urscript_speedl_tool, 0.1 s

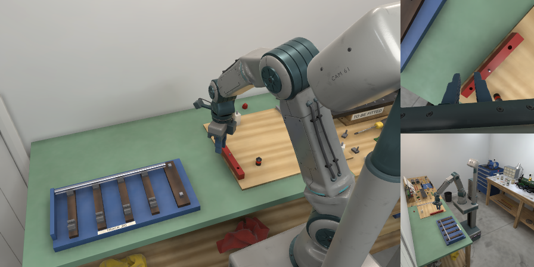R 59 736 837, -1 100 0, 44 0 90, 23. Camera 846, -1 63 78, 100 1 0

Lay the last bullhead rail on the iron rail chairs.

speedl(in_tool([-0.172, 0.153, -0.002, -0.02, -0.06, 0.50]), a=5)
rq_move(203)
